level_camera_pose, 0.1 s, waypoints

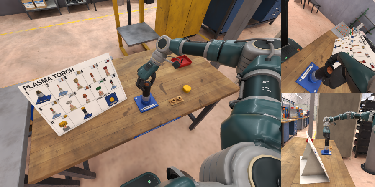R 31 502 430, 1 100 0, -87 1 -50, 37, tips 15 20 124, 24 72 125, 7 72 125, -10 41 57, -22 41 52. Base. Head -24 53. Camera 661, 0 80 60, 100 0 0
R508625357501600500413501450037t500500500i500500500m500500500r500500500l500500500 B500500500 E500500

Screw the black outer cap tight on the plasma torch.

R508626358501600500403501476022t502522495i499490498m500489497r500499501 B501500500 E502497
